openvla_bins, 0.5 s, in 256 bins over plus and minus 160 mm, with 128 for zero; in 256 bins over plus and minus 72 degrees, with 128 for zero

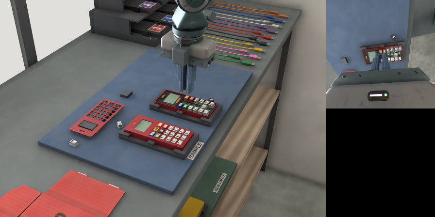R 54 -51 935, 0 82 57, 87 29 -41, 7. Camera 556, 0 -82 -57

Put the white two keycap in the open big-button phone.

139 144 123 128 125 126 13
